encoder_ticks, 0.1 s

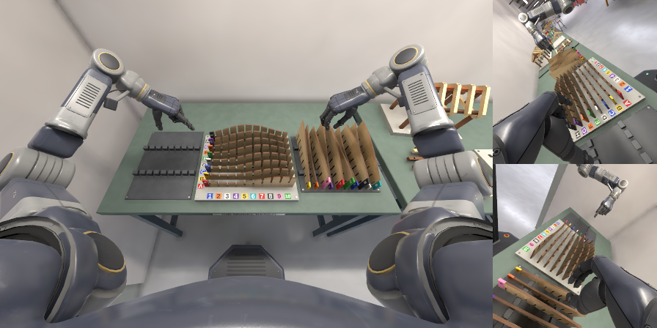R joints 46 76 -58 53 97 -103 -82, 544 -310 236, 0 0 -100, 0 100 0, 16, tips 15 32 124, 24 62 125, 6 63 125, -9 40 66, -22 39 59. L joints 47 78 -69 61 105 -94 -76, 540 258 227, 0 0 -100, 0 100 0, 72, tips 15 12 123, 15 -106 123, 6 -44 75, -10 -39 69, -21 -38 62. Torso joints 673. Base. Head 0 57. Camera 104 0 664, 54 0 -84, 0 -100 0
2576,2917,1383,2646,3154,877,1110,16,15,32,124,24,62,125,6,63,125,-9,40,66,-22,39,59,2583,2934,1267,2737,3244,980,1186,72,15,12,123,15,-106,123,6,-44,75,-10,-39,69,-21,-38,62,673,0,0,2048,2049,2700

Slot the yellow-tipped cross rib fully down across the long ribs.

2567,2921,1382,2619,3153,877,1094,16,15,31,124,24,62,125,6,62,125,-9,40,66,-21,39,60,2570,2936,1265,2723,3243,982,1185,72,15,12,123,15,-106,123,6,-44,74,-10,-39,68,-21,-38,60,673,13,-14,2048,2049,2699
